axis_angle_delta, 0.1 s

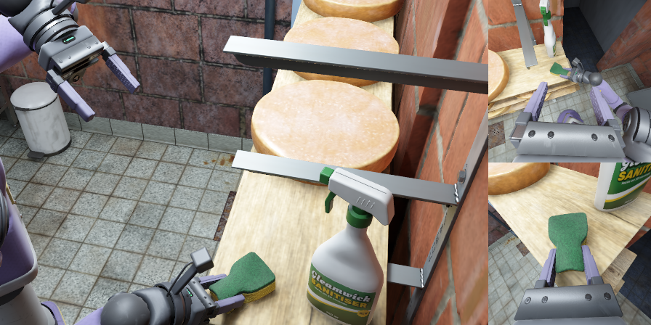R 317 -298 1283, 90 5 -43, 6 -100 1, 37. L 239 -140 1586, 30 -76 -57, -93 -37 0, 68. Camera 102 -690 1961, 39 63 -67, 85 -53 0

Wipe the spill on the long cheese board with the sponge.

right position: 0.1 1.9 -0.2; rotation: 0.08 1.00 0.02 0.4; gripper: 3.4
left position: -0.1 0.0 0.0; rotation: -0.43 0.12 0.89 0.1
